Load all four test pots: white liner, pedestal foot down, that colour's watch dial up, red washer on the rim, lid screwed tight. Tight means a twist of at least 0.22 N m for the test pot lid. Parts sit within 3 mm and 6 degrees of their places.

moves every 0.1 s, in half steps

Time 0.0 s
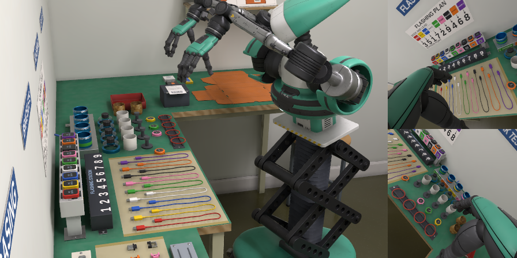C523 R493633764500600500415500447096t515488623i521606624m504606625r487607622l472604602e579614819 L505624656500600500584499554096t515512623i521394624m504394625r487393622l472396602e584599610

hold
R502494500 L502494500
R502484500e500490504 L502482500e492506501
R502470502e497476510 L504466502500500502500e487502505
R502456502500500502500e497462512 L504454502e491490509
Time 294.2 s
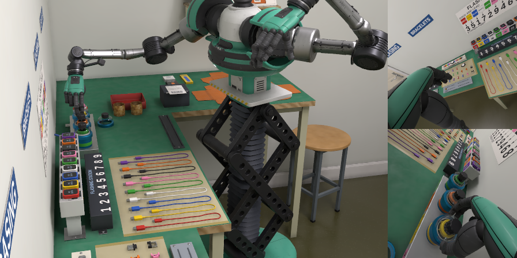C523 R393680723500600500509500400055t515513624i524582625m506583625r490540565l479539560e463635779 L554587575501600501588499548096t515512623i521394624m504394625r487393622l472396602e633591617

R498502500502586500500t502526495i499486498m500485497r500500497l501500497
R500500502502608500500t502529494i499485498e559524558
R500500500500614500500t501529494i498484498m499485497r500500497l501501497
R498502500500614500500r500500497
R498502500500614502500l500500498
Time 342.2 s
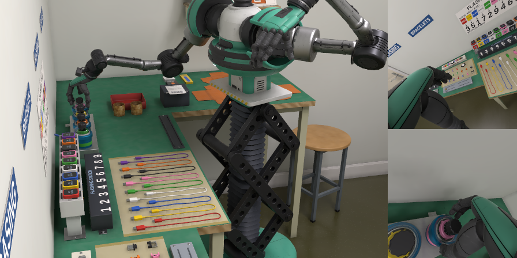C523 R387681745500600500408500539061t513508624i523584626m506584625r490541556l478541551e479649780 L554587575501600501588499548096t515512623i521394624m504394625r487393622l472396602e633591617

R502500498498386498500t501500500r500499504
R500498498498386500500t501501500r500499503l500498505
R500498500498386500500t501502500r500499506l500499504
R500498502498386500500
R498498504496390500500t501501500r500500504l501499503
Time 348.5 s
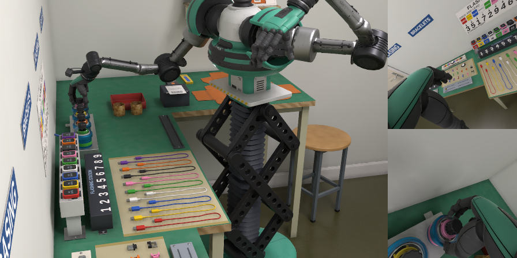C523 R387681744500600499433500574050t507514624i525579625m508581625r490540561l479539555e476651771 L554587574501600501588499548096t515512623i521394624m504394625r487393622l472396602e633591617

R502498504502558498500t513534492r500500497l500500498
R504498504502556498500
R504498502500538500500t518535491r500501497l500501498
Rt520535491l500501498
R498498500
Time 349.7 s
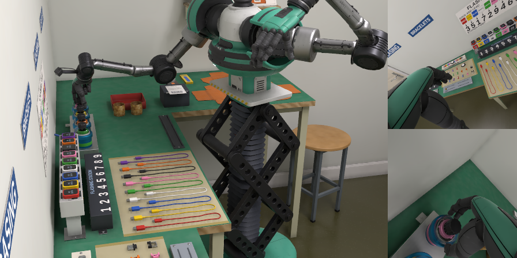C523 R387681745500600500459500591054t505512624i526581625m507581625r491540558l478540552e472650762 L554587575501600501588499548096t515512623i521394624m504394625r487393622l472396602e633591617

R502458500500490500500t502494500i500505500m500505500r500500501l501500501e494492518
R522448498500478500500t506489500i499510500m500510500r499500503l500500502
R542448498500468498500t507487500i499514500m500515500r499499504l500499505
R557448498500462498500t506486500i499516500m499517500r499501505
R560448498500460500500t504486499i499515499m499515500r500501504l501499504
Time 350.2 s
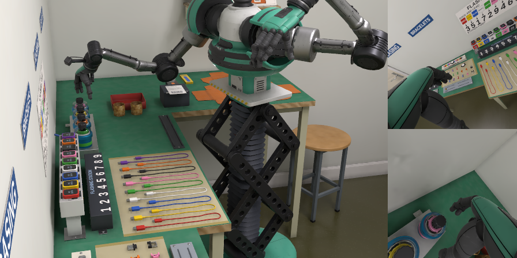C523 R394668744500600500441500581084t513498624i525597626m507597626r490540562l478539557e475650770 L554587575501600501588499548096t515512623i521394624m504394625r487393622l472396602e633591617

R563450496500458500500t502490499r500501503
R563454496500460498500r500500502l500500502
R559464496500468498500r500500502l500500501
R549476497498476498500
R528488499498486498500
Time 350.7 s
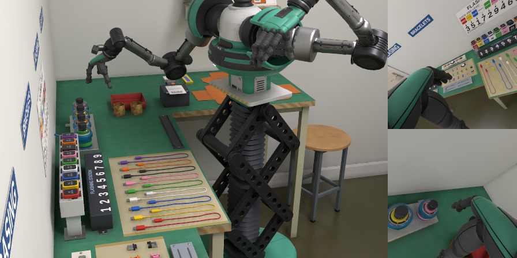C523 R410658743500600500419500558096t514487623i524604625m506606626r490541566l479539559e483652781 L554587575501600501588499548096t515512623i521394624m504394625r487393622l472396602e633591617

hold
hold
hold
hold
hold
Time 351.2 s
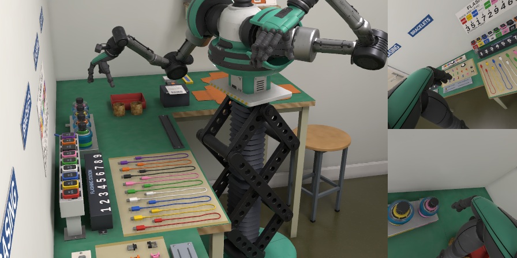C523 R411658743500600500418500557096t515488623i524604625m506606626r490541566l479539559e483652782 L554587575501600501588499548096t515512623i521394624m504394625r487393622l472396602e633591617

R500500500
hold
hold
hold
hold
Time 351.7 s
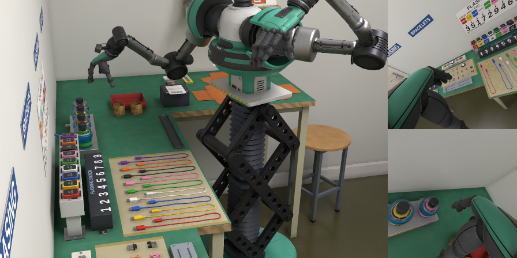C523 R411658743500600500418500557096t515488623i524604625m506606626r490541566l479539559e483652782 L554587575501600501588499548096t515512623i521394624m504394625r487393622l472396602e633591617

hold
hold
hold
hold
hold
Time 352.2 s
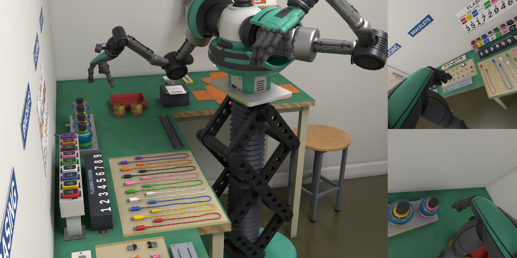C523 R411658743500600500418500557096t515488623i524604625m506606626r490541566l479539559e483652782 L554587575501600501588499548096t515512623i521394624m504394625r487393622l472396602e633591617

done
